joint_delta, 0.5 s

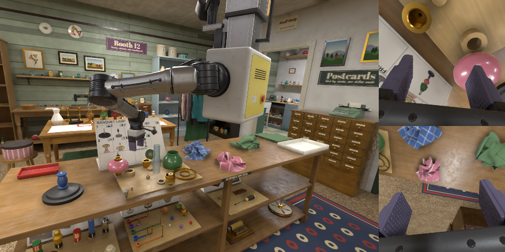R joints 164 76 -135 115 116 -109 37, 351 -434 587, 0 0 -100, 0 -100 0, 94. L joints 81 33 -113 97 78 -64 90, 499 156 154, 0 1 -100, -36 93 0, 74. Torso joints 500. Base. Camera -319 811 524, 56 -80 -23, -81 -58 6

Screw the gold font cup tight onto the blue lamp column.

R500500500500500501500500 L433405490422459532547500 B500500500
